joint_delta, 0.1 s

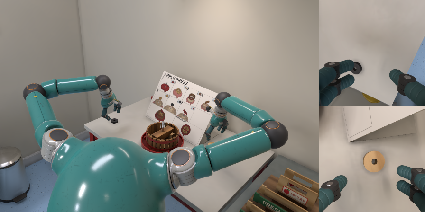R joints 131 97 -101 112 99 -70 80, 515 -342 119, 29 4 -96, 74 -64 19, 69, tips 0 -43 146, 12 42 146, -12 42 146. L joints 114 76 -72 113 87 -82 43, 541 201 130, 35 -2 -94, -87 36 -33, 48, tips 0 33 145, 12 -33 147, -12 -32 146. Torso joints 400. Base. Camera -626 -280 882, 86 17 -49, 21 -98 4

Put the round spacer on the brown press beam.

R466500495492489541682499t500500500i500500500m500500500 L499500500500500500500499t500500500i500500500m500500500 B500500500
